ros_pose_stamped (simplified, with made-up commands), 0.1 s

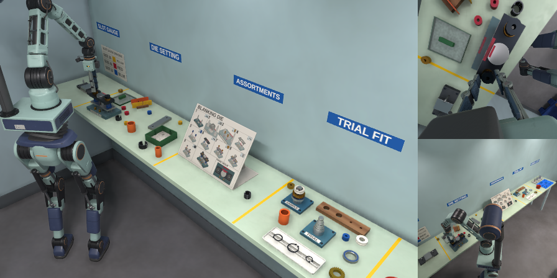R 439 -91 146, 0 0 -100, -100 -7 0, 41. Base. Camera -1578 -991 1089, 84 8 -53, 10 -100 0
pose: {position: {x: 0.4390, y: -0.0914, z: 0.1461}, orientation: {x: -0.731, y: 0.682, z: 0.001, w: 0.001}}
gripper: {position: 0.0412}
base: {forward: 0.0000, left: 0.0000, turn_left: 0.000}

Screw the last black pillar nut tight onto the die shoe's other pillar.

pose: {position: {x: 0.4400, y: -0.0913, z: 0.1461}, orientation: {x: -0.872, y: 0.489, z: 0.001, w: 0.000}}
base: {forward: -0.0001, left: 0.0000, turn_left: 0.000}
